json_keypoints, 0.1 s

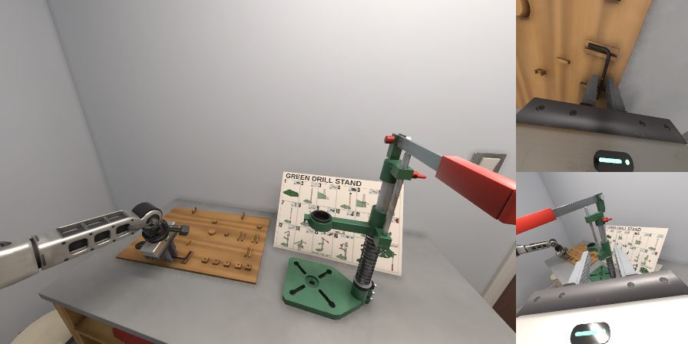R 410 -276 370, 60 80 -4, 80 -60 0, 43. L 441 492 28, 26 5 -97, -95 -19 -26, 17. Base. Head 22 20. Camera 126 36 510, 87 36 -34, 38 -92 0
{"right": {"points": [338.2, -372.0, 374.2, 385.3, -257.4, 369.8, 435.3, -295.0, 369.9]}, "left": {"points": [410.0, 485.9, 144.1, 423.3, 488.8, 23.5, 457.9, 495.7, 33.0]}, "base": [0.0, 0.0, 0.000], "head": [0.391, 0.351]}

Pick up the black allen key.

{"right": {"points": [338.2, -372.0, 374.2, 396.0, -265.5, 369.8, 424.5, -286.9, 369.9]}, "left": {"points": [409.9, 485.9, 144.0, 431.1, 490.3, 25.6, 450.0, 494.1, 30.8]}}
